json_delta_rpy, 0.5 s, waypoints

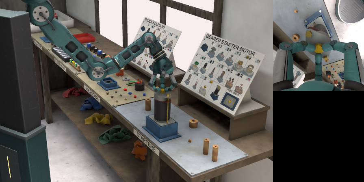R 429 -370 213, 2 -2 -100, 0 100 -2, 19, tips 0 -17 135, 16 9 135, -15 9 136. Base. Camera -1070 -1146 951, 78 48 -40, 52 -85 0

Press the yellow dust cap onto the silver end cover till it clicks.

{"arm": {"position": {"x": -1.0, "y": 0.3, "z": -14.3}, "rotation": {"roll": 1.0, "pitch": 0.8, "yaw": -0.1}, "grip": 0.03, "thumb": {"thumb_x": 0.0, "thumb_y": 15.0, "thumb_z": -11.1}, "index": {"index_x": -20.9, "index_y": -12.0, "index_z": -18.3}, "middle": {"middle_x": 21.9, "middle_y": -12.0, "middle_z": -19.2}}}
